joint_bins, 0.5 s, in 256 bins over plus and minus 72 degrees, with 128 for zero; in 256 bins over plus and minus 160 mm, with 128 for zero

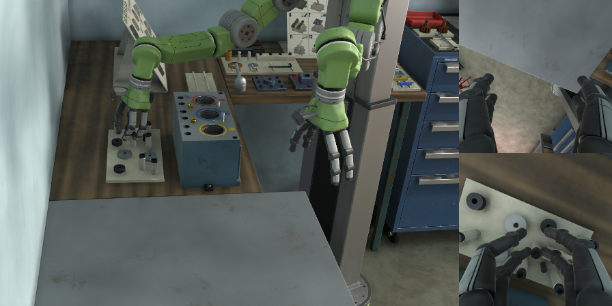R joints -1 -7 51 48 152 92 -116, 574 -189 59, 25 0 -97, 0 -100 0, 26, tips 18 -21 146, 18 21 146, -18 15 147, -18 -14 147. L joints 40 -8 92 32 66 -155 116, 417 480 291, 0 0 -100, 0 -100 0, 126, tips 18 74 147, 18 -74 147, -18 -74 147, -18 74 147. Torso joints 848. Base. Camera 1255 1391 1017, -47 -72 -51, -85 52 6

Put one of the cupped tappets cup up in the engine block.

119 123 142 134 117 148 128 52 128 128 128 128 128 128 128 128 128 128 128 128 128 128 128 128 128 128 128 255 128 128 128 128 128 128 128 128 128 128 128 128 128 128 128 128
